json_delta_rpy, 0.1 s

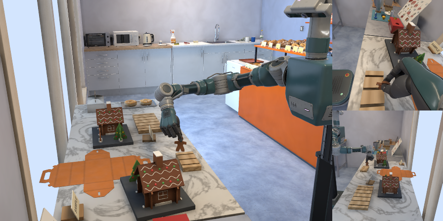R 479 -255 117, -37 14 -92, 42 90 -4, 0, tips 15 36 125, 17 51 125, 7 45 63, -10 42 56, -22 42 51. Base. Camera 817 967 630, -21 -93 -29, -97 23 -2

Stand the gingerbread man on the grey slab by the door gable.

{"arm": {"position": {"x": 7.4, "y": 7.8, "z": 0.5}, "rotation": {"roll": -0.4, "pitch": -0.5, "yaw": -4.1}}}
